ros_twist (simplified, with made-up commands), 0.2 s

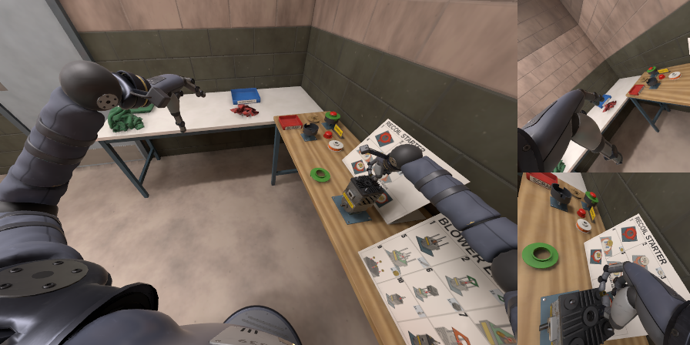R 708 -292 1033, 0 0 -100, 97 -24 0, 0, tips 11 37 107, 26 53 108, 6 45 68, -10 42 61, -22 41 55. L 518 330 1326, 47 -4 -88, -88 8 -47, 96, tips 15 13 123, 24 -106 124, 6 -106 126, -10 -40 66, -22 -39 60. Base. Camera 127 22 1556, 66 19 -72, 27 -96 0

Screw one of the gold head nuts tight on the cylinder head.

right_twist: {linear: {x: 0.000, y: 0.000, z: 0.000}, angular: {x: 0.00, y: 0.00, z: 0.00}}
right_gripper: {position: 0.000}
right_thumb: {thumb_x: 0.000, thumb_y: 0.000, thumb_z: 0.000}
right_index: {index_x: -0.008, index_y: 0.001, index_z: -0.004}
right_middle: {middle_x: 0.000, middle_y: 0.000, middle_z: 0.000}
right_ring: {ring_x: 0.000, ring_y: 0.000, ring_z: 0.000}
right_little: {little_x: 0.000, little_y: 0.000, little_z: 0.000}
left_twist: {linear: {x: 0.000, y: 0.000, z: 0.000}, angular: {x: 0.00, y: 0.00, z: 0.00}}
left_gripper: {position: 0.096}
left_thumb: {thumb_x: 0.000, thumb_y: 0.000, thumb_z: 0.000}
left_index: {index_x: 0.000, index_y: 0.000, index_z: 0.000}
left_middle: {middle_x: 0.000, middle_y: 0.000, middle_z: 0.000}
left_ring: {ring_x: 0.000, ring_y: 0.000, ring_z: 0.000}
left_little: {little_x: 0.000, little_y: 0.000, little_z: 0.000}
cmd_vel: {linear: {x: 0.000, y: 0.000}, angular: {z: 0.00}}
